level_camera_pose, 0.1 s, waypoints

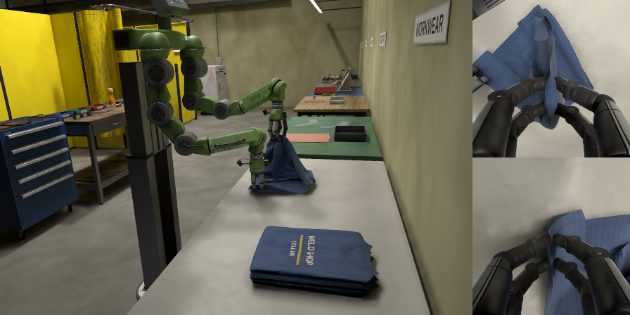R 72 599 1579, 2 98 21, 8 -21 97, 0, tips 18 -7 147, 18 9 148, -18 8 148, -18 -8 148. L 194 416 1773, 0 100 0, 69 0 73, 1, tips 19 8 145, 18 -9 144, -18 -11 145, -18 8 144. Base. Camera 1448, -1 28 96, 100 5 0
R518650645502598521508479597000t500500500i500500500m500500500r500500500 L548604693500600500569500573001t500500500i500500500m500500500r500500500 B500500500

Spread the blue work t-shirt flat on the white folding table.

R518642645502598520508480598000t500526484i500461474m500461474r500538474 L548596693500600500569500573000t499480489i500529483m500530482r500472483 B500501500
